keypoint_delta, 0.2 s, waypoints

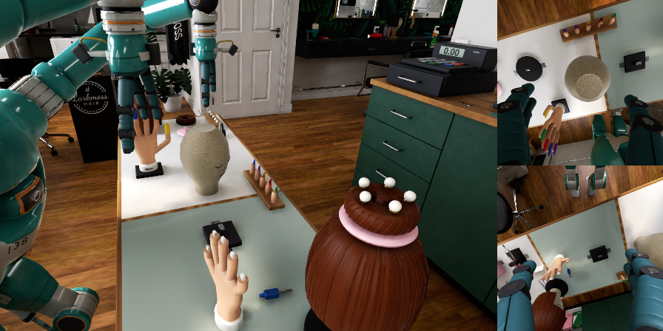R -182 192 497, 0 100 0, -5 0 100, 126, tips 0 -75 146, 12 74 147, -12 74 147. L -109 231 850, 0 100 0, 5 0 -100, 126, tips 0 75 145, 12 -74 147, -12 -74 147. Camera 533, 1 47 88, 100 -2 0

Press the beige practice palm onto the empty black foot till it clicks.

hold
